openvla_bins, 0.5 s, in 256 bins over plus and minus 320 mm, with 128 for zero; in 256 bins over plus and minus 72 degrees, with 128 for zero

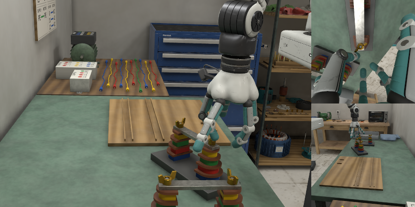R 156 73 821, -4 95 31, 93 15 -34, 37, tips 0 -26 146, 112 -36 130, 16 21 147, -15 21 146, -113 -36 129. Base. Camera 451, 4 -95 -31

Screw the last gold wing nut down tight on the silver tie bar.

121 122 134 128 128 128 47 128 130 128 128 128 128 127 126 127 129 127 127 128 128 128 128 128 128
